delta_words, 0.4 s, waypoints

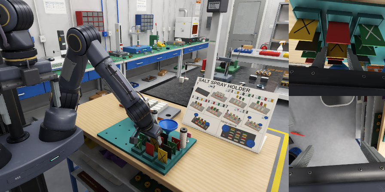R -281 220 430, 0 100 0, 65 0 76, 110. L 47 509 704, 32 87 39, -77 0 64, 44. Base. Camera 601, 0 39 92, 100 0 0

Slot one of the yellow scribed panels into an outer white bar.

R left 1 tipaway 0 L left 1 up 81 away 35 tipnear 1 close 10 B500500500
